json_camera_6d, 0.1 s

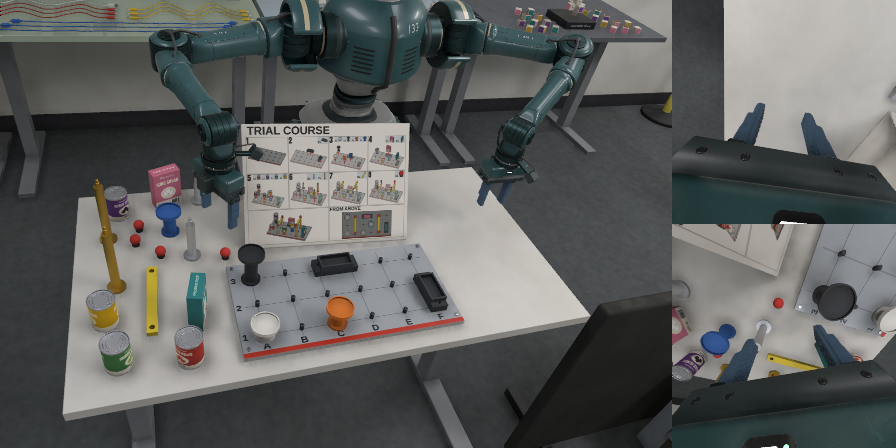R -254 -26 1172, -13 75 65, 73 52 -45, 80. L 415 -66 1440, -13 75 65, -95 11 -31, 52. Base. Camera 934, 12 -75 -65
{"right": {"position": [-0.254, -0.026, 1.172], "rotation": [0.675, -0.410, 0.613, 0.726, 0.516, -0.454], "gripper": 0.080}, "left": {"position": [0.415, -0.066, 1.440], "rotation": [0.301, 0.657, -0.691, -0.945, 0.110, -0.307], "gripper": 0.052}, "base": [0.000, 0.000, 0.000]}

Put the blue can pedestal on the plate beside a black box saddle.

{"right": {"position": [-0.296, -0.049, 1.190], "rotation": [0.676, -0.412, 0.611, 0.725, 0.519, -0.452], "gripper": 0.080}, "left": {"position": [0.415, -0.066, 1.440], "rotation": [0.301, 0.657, -0.691, -0.945, 0.111, -0.307], "gripper": 0.052}, "base": [0.000, 0.000, 0.000]}
